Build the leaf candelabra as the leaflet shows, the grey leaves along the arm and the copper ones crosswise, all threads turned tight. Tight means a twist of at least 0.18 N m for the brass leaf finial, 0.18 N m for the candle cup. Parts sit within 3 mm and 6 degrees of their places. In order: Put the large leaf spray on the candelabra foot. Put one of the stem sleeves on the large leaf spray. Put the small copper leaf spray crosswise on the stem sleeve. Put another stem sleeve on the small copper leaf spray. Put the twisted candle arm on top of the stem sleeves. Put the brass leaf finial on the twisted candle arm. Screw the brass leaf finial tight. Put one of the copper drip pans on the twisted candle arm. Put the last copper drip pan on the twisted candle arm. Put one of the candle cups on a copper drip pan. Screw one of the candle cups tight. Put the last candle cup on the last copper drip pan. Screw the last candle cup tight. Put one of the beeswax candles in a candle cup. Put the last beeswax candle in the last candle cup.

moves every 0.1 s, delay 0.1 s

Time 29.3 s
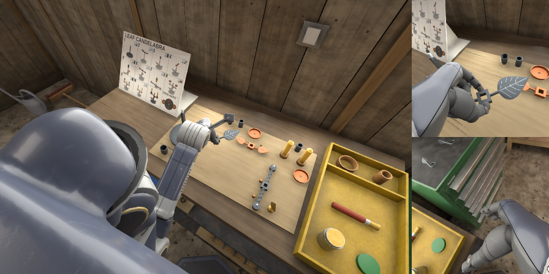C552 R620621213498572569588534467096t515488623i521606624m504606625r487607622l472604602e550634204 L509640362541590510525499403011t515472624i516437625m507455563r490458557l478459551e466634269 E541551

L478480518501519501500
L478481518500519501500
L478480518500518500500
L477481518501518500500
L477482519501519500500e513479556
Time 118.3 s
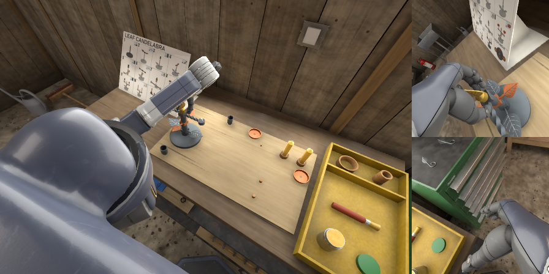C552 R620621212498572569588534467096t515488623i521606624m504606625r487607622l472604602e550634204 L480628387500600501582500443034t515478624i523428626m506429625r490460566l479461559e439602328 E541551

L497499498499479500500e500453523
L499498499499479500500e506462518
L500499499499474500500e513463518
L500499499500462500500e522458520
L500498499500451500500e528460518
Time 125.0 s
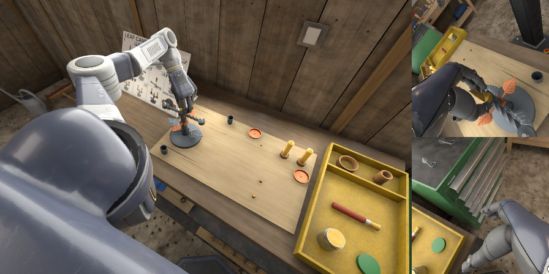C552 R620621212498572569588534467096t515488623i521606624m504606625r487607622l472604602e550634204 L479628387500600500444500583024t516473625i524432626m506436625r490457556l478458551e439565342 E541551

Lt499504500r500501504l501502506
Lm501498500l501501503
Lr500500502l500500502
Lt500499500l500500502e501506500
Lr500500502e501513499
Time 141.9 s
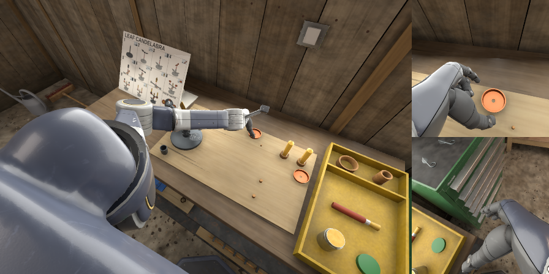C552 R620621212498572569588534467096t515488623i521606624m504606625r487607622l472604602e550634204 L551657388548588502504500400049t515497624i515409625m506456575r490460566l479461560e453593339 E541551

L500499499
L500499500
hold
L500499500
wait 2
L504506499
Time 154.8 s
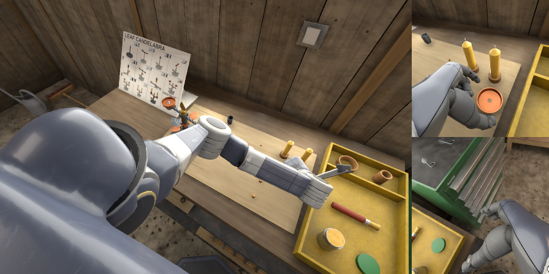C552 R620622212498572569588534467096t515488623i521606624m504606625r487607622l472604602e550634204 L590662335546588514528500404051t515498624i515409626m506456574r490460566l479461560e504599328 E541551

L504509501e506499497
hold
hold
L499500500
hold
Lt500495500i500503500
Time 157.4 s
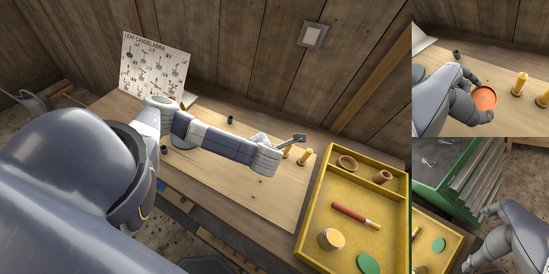C552 R620621212498572569588534467096t515488623i521606624m504606625r487607622l472604602e550634204 L555643348547587513527500404034t516488625i515422625m506455563r490459557l478459551e469592342 E541551

L455484515e449482499
L454483515e448480494
L454483516e447479489
L454483515e448475485
L455483515e449475480
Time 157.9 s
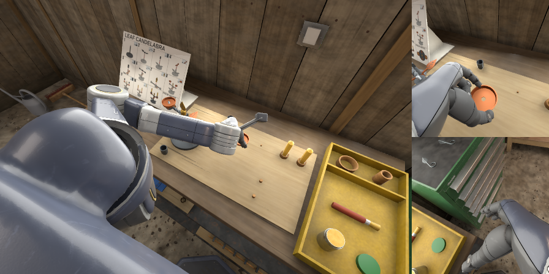C552 R620621212498572569588534467096t515488623i521606624m504606625r487607622l472604602e550634204 L530634357546588513526500403034t516488625i515422625m506455562r490457556l478459551e440582340 E541551

L455483515e452473475
L455483515500501500500e453471469
L455483515e457470465
L456483515e464470464
L461485513e473471468
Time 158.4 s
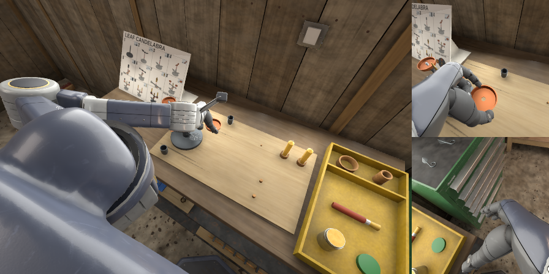C552 R620621213498572569588534467096t515488623i521606624m504606625r487607622l472604602e550634204 L505625366546588512525500403034t516488625i515422625m506455562r490457556l478459551e414566324 E541551

L474496508
L487507504
L496507501
L499502500
hold
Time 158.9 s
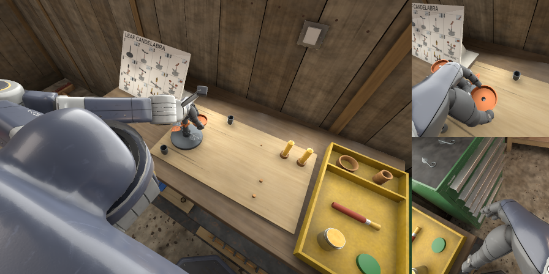C552 R620621213498572569588534467096t515488623i521606624m504606625r487607622l472604602e551634204 L495625370547588512525500403034t516488625i515422625m506455562r490457556l478459551e406560314 E541551

hold
hold
hold
L500499498
hold
L500499498
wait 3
L500503499499500499500
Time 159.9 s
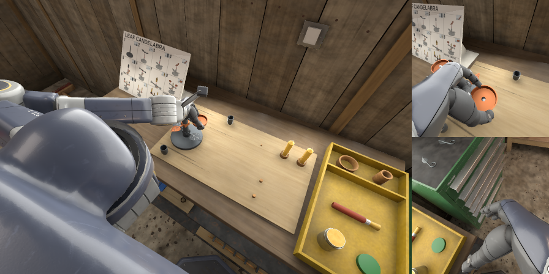C552 R620621213498572569588534467096t515488623i521606624m504606625r487607622l472604602e551634204 L495625370546588512525500403034t516488625i515422625m506455562r490457556l478459551e406560314 E541551

L500507500
L500509499
L500509498
L500505499
hold
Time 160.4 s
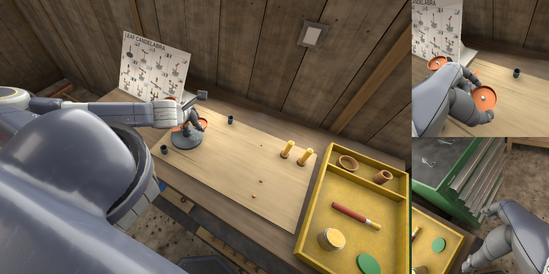C552 R620621213498572569588534467096t515488623i521606624m504606625r487607622l472604602e551634204 L496629370547587511525499403034t516488625i515422625m506455562r490457556l478459551e406564314 E541551

hold
Lt502491499i501508499
Lt500497500i500503500
Lt500501500i500499500
Lt499502500i500498500
Lt500503500i500497500
Lt500504500i500496500
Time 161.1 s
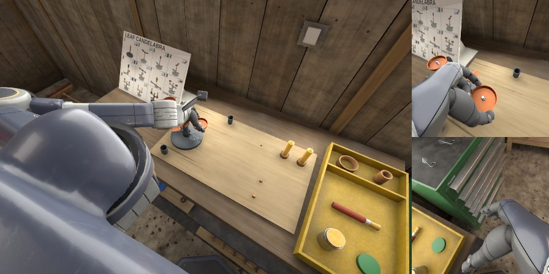C552 R620621213498572569588534467096t515488623i521606624m504606625r487607622l472604602e551634204 L496629370547587511525499403038t516490625i515419625m506455562r490457556l478459551e406564314 E541551

Lt500508500i500490500m500501505r500501502l500501501
Lt499506500m500501506r500502506l500502505
Lm500499507r500501504l500501504
Lm500500506r500501503l500501503
L499499499m500500505r500500502l501500502
L496494498t500499500m500501504
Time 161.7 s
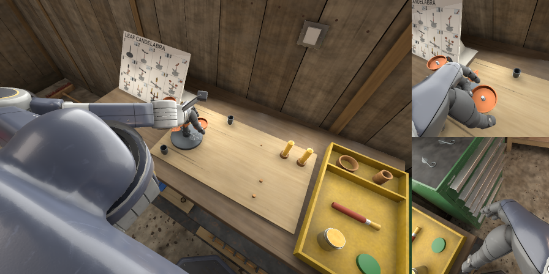C552 R620621213498572569588534467096t515488623i521606624m504606625r487607622l472604602e551634204 L496629370547587511525499403050t515497625i515410625m506456570r490459561l478460555e406564314 E541551

L492486497r500500502l501500502e496483494
L488477496r500500502l500500502e494472489
L484470495r500500502e491464482
L483468494r500500502l500500502
L484470494
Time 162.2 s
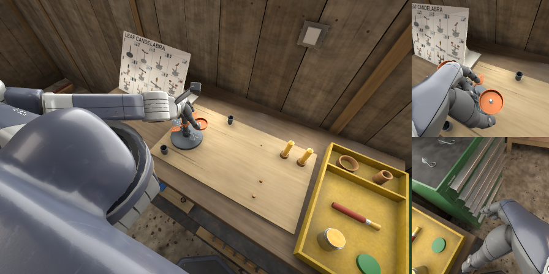C552 R620621213498572569588534467096t515488623i521606624m504606625r487607622l472604602e550634204 L490620369547587511525499403048t515497625i515410625m506457574r490459564l478461558e403553309 E541551

L489478496r500501501
L494487498
hold
hold
hold
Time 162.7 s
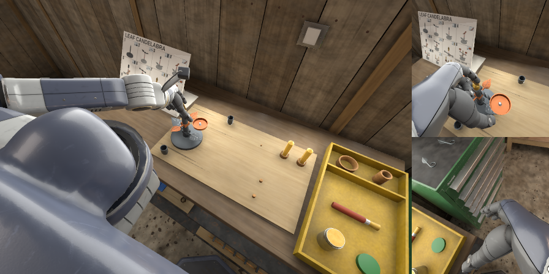C552 R620621213498572569588534467096t515488623i521606624m504606625r487607622l472604602e550634204 L485610367547587511525499403048t515497625i515410625m506457574r490460566l478461560e402542301 E541551

L499499499
hold
hold
Lt500502500i501498501m500500504
Lt500506500i504492501m499495522
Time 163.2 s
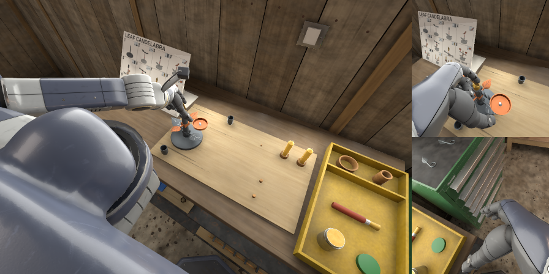C552 R620621213498572569588534467096t515488623i521606624m504606625r487607622l472604602e550634204 L485610367547587511525499403049t515497625i515409625m506457574r490460566l478461560e402542301 E541551

Lt500512499i506491500m498473543
Lt500513499i506490499m499448544
Li505492498m499445526
Lm502467506
Lm502484500
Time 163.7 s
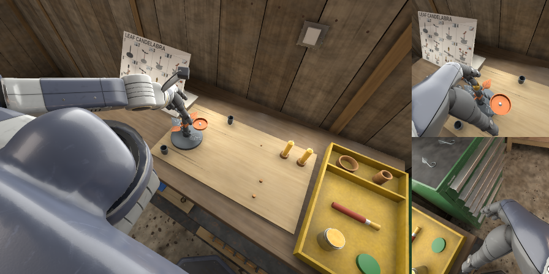C552 R620621213498572569588534467096t515488623i521606624m504606625r487607622l472604602e550634204 L485610367547587511525499403096t515512623i523395625m504403626r490460566l478461560e402542301 E541551

Lt500501500
hold
hold
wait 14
L508496503t500492501i500512501m500508499e505496510
L517495508t500488501i500516501m500512499e511498523
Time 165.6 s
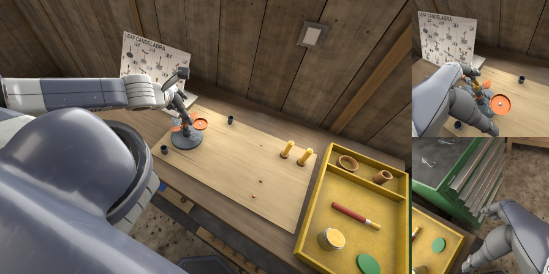C552 R620621213498572569588534467096t515488623i521606624m504606625r487607622l472604602e550634204 L485610367547587511525499403096t515513623i523394624m506394626r490460566l478461560e402542301 E541551

L527501515499498503500t500488501i500514501m500511500e519501541
L533509522498496505500t500487500i500512500m500513500e532506555
L534519526497494508500t500487500i500512500m500513500e543512560
L532527527497492510500t500487500m500512500e549514557
L532530526497492511500t500495500m500505500e556515551
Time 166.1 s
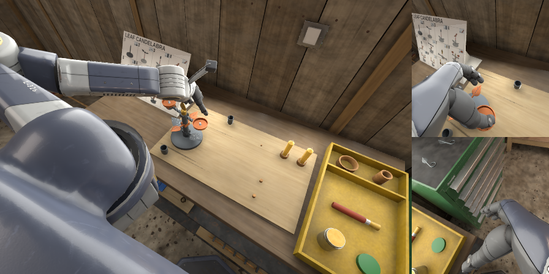C552 R620621213498572569588534467096t515488623i521606624m504606625r487607622l472604602e550634204 L499614377540591511531498405063t515493624i523417625m506413625r490460566l479461560e416544324 E541551

L531531526496492512500t500496500m500505500e559517543
L530531526496491511500t501500500m500501500e562518535
L531530527496492511500t501495500i500503500m500503500r500500499l500500499
L531530527495492511500t500499500i500501500m500501500r500500501l501500500
L530531527495492510500t500495500i500503500m500503500r500500499l500500499
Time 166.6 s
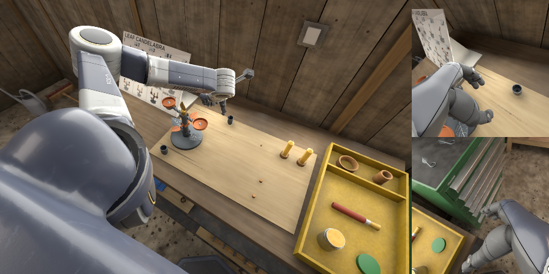C552 R620621212498572569588534467096t515488623i521606624m504606625r487607622l472604602e550634204 L516632393518598508546499411050t515486624i523422625m506421625r490460566l478461560e448554346 E541551

L528529525496492509500t499500500i500499500m500501500r500500501l500501500e564525506
L526526522496493509500m500499500e564523499
L517523515497496506500m500499500l500500501
L507520507499498503500t500501500
L501512502
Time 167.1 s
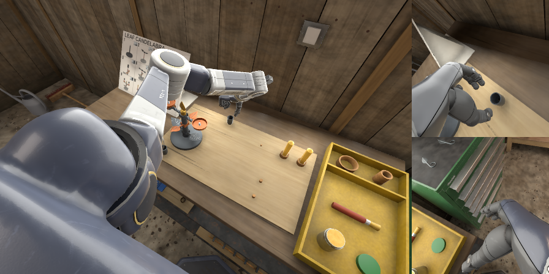C552 R620621212498572569588534467096t515488623i521606624m504606625r487607622l472604602e550634203 L529648405501600499557499418047t515484624i523422625m506422625r490460566l478461559e479567348 E541551

L499503500
hold
hold
hold
hold
L500508500
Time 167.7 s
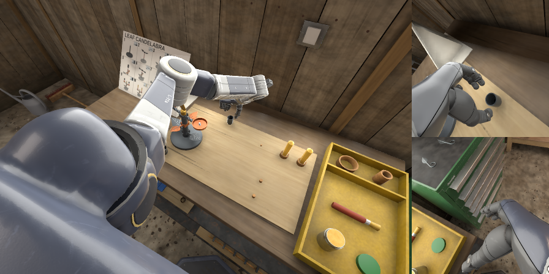C552 R620621212498572569588534467096t515488623i521606624m504606625r487607622l472604602e550634204 L530651406500600500558500418048t515485624i523422625m506422625r490460566l478461560e482570348 E541551

L500516500
L500520499
L499519500
L499516500
L500511499
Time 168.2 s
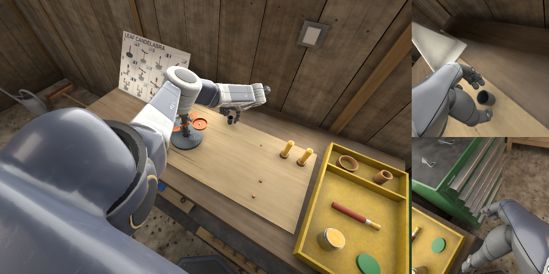C552 R620621212498572569588534467096t515488623i521606624m504606625r487607622l472604602e550634204 L530660406500600500558500418048t515485624i523422625m506422625r490460566l478461560e485575346 E541551

L500506499
L499501499
hold
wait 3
Lt500492500i500508500m500508500
Lt500488500i500512500m500512500
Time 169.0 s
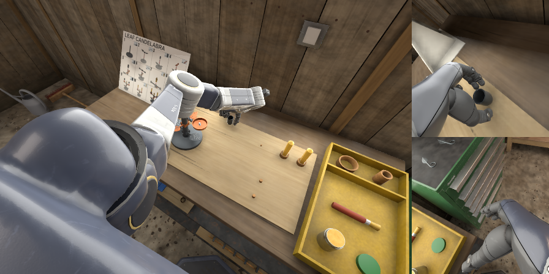C552 R620621212498572569588534467096t515488623i521606624m504606625r487607622l472604602e550634204 L530663406500600500558500418048t515485624i523422625m506422625r490460566l478461560e486578345 E541551

Lt500488500i500512500m500512500
Lt500489500i500512500m500512500
Lt500502500i500505500m500505500
Lt500498499i500501499m500501499
Lt501491498i500501499m500502498r500500498l501500498
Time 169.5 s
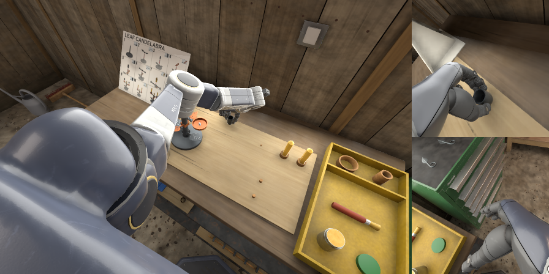C552 R620621212498572569588534467096t515488623i521606624m504606625r487607622l472604602e550634204 L530663407500600500558500418024t515475625i524436626m506435626r490460566l478461560e486577345 E541551

Lt502485496i499503498m500503498r500500497
L499494499i499505499m500505498r500500497l501500497e500494501
L499484499t501487497i499507499m500507498r500500497e496488503
L494473499501498500500i499508498r500500497l501500497e491483506
L484465498500494500500r500500497e482479507
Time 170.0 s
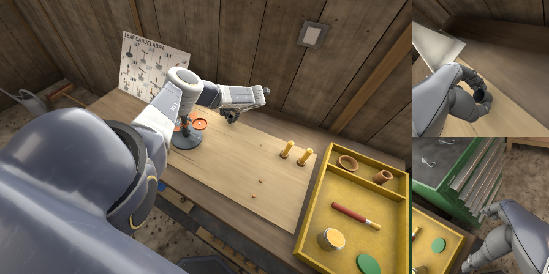C552 R620621212498572569588534467096t515488623i521606624m504606625r487607622l472604602e550634204 L530660406500600500558500418023t516472624i524435626m506434625r490460563l479461557e485575346 E541551

L472463496500490500500r500500497l500500498e474477507
L462467495500487499500i499506498r500500497l500500498e469478506
L457470495500484500500
L456470495499484500500r500499498l500499498
L456470495499484500500
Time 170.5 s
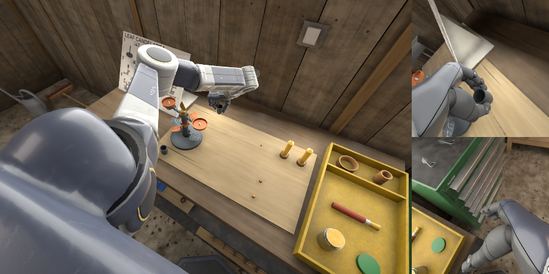C552 R620621212498572569588534467096t515488623i521606624m504606625r487607622l472604602e550634204 L514642405500600501573500432022t515473624i524436625m507435625r490460559l479461553e470563349 E541551

L456470494499483500500
L456470494500484500500r499499499l500499499e473481496
L456470494500484500500
L455471494499484500500
L454474494499483500500r500499499l500499499
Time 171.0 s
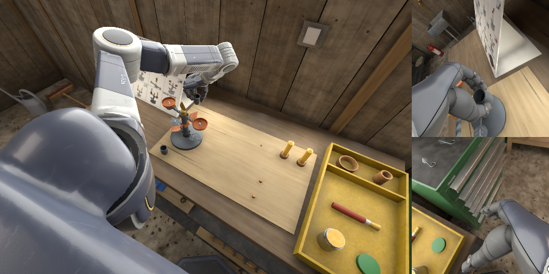C552 R620621212498572569588534467096t515488623i521606624m504606625r487607622l472604602e550634204 L490626402501600501590500457022t516473624i524436625m507435625r490459557l478459552e452553347 E541551

L453480494500484501500
L454487494500485501500e477492490
L463497495500488500500e483495492
L478507497500493500500
L491510498500497500500
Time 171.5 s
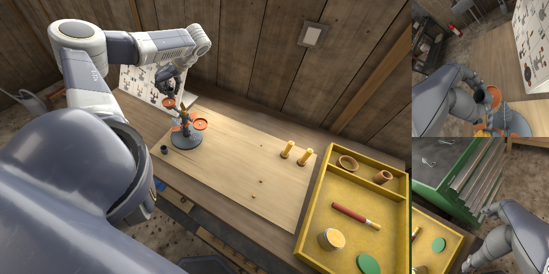C552 R620621212498572569588534467096t515488623i521606624m504606625r487607622l472604602e550634204 L466617400500600500599500485022t516473624i524436625m507435625r490458556l478458551e439548342 E541551

L498505499
hold
hold
L500499498
L500501498
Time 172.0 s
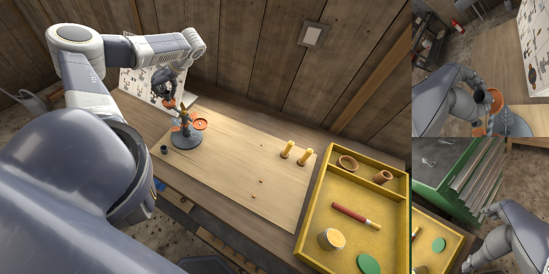C552 R620621212498572569588534467096t515488623i521606624m504606625r487607622l472604602e550634204 L463620399500600500599500487022t516473624i524436625m507435625r490458556l478458551e438550342 E541551

L501504499500500501500
L501507499
L500507498
L500505498t499487496r500499500
hold
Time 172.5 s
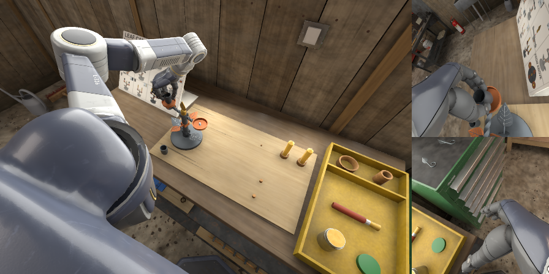C552 R620621212498572569588534467096t515488623i521606624m504606625r487607622l472604602e550634203 L464624399500600500599500487022t516473624i524436625m507435625r490458556l478458551e438552342 E541551

hold
hold
L500500498499522500500
L499500498499544500500e470486482
L499499498500551499500
L499500498500551499500e463488472
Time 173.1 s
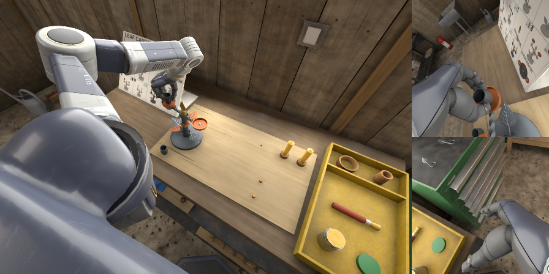C552 R620621212498572569588534467096t515488623i521606624m504606625r487607622l472604602e550634203 L464624399499600500590500456022t515473624i524436625m507435625r490457556l478458551e432549338 E541551

L500500498500552500500
L500500498500551500500e467494468
L500500498500547499500
L499500498500542499500e482492477
L499500498500537499500
